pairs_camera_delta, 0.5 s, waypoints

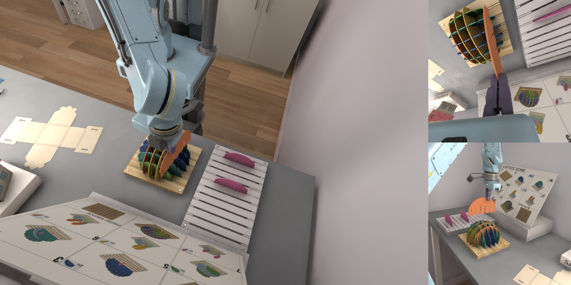R -106 13 538, -8 51 86, 88 45 -18, 1. Camera 1447, 11 -56 -82

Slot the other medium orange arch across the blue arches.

position x=-9 y=-25 z=+26 rotation rx=+1.3 ry=-4.9 rz=-7.0 grip=-1
